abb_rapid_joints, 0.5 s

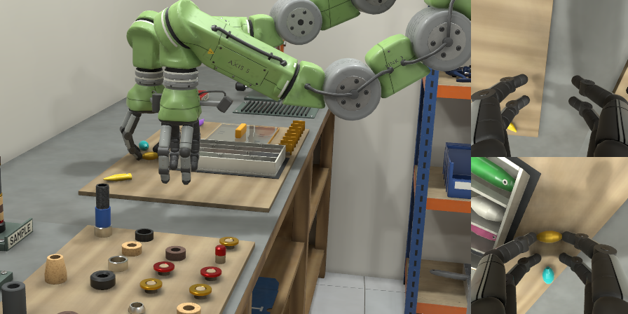R joints -16 50 5 36 141 110 135, 659 -46 825, 2 -6 -100, 90 43 0, 35, tips 18 -25 147, 18 25 146, -18 22 146, -18 -21 146. L joints 5 8 38 69 115 154 20, 544 236 870, 0 0 -100, 0 100 0, 63, tips 18 40 146, 18 -40 146, -18 -39 146, -18 39 146. Torso joints 697. Base. Camera 320 1562 1262, 9 -96 -26, -99 -10 3
T_ROB_R: MoveAbsJ [-16.2,50.2,5.0,35.9,140.9,110.0,135.3], vmax, fine, tool0;
T_ROB_R: g_MoveTo 34.5;
T_ROB_R: Set_thumb [18.3,-25.1,146.6];
T_ROB_R: Set_index [18.4,25.5,146.2];
T_ROB_R: Set_middle [-18.4,22.3,145.7];
T_ROB_R: Set_ring [-18.4,-21.3,145.8];
T_ROB_L: MoveAbsJ [4.8,8.1,37.9,69.3,115.2,153.6,20.2], vmax, fine, tool0;
T_ROB_L: g_MoveTo 63.2;
T_ROB_L: Set_thumb [18.4,39.6,146.4];
T_ROB_L: Set_index [18.4,-39.6,146.2];
T_ROB_L: Set_middle [-18.4,-39.2,146.3];
T_ROB_L: Set_ring [-18.4,39.3,146.2];
Set_torso [696.5];
Set_base [0.0,0.0,0.0];

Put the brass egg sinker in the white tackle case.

T_ROB_R: MoveAbsJ [-16.3,44.6,13.6,41.3,134.0,122.6,129.6], vmax, fine, tool0;
T_ROB_R: g_MoveTo 18.9;
T_ROB_R: Set_thumb [18.3,-18.1,144.6];
T_ROB_R: Set_index [18.4,17.2,144.7];
T_ROB_R: Set_middle [-18.4,16.3,143.7];
T_ROB_R: Set_ring [-18.4,-15.3,143.8];
T_ROB_L: MoveAbsJ [4.8,8.0,38.0,69.4,115.2,153.7,20.2], vmax, fine, tool0;
T_ROB_L: g_MoveTo 63.3;
T_ROB_L: Set_thumb [18.4,40.4,146.2];
T_ROB_L: Set_index [18.4,-39.9,146.1];
T_ROB_L: Set_middle [-18.4,-39.3,146.3];
T_ROB_L: Set_ring [-18.4,39.4,146.1];
